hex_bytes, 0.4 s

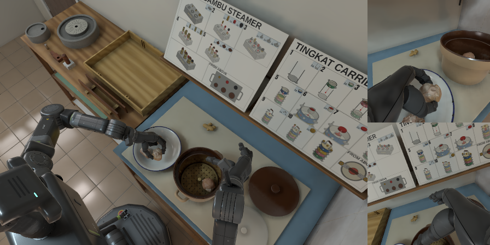R 107 758 305, -36 61 70, 92 9 39, 96, tips 15 -12 123, 21 106 124, 4 106 125, -13 107 122, -28 104 102. L -159 1051 424, 29 84 -47, -84 -1 -54, 37, tips 15 -22 124, 23 -72 125, 6 -76 125, -10 -41 56, -22 -41 51. Base. Camera 1140, -3 87 48, 100 4 0

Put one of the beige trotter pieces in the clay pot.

7FC809800800800800000800800800800800800800800800800800800800800800BCD6B660A70F56D87FC3E8008008008008008008008008007FD7F17F9800800800800800800
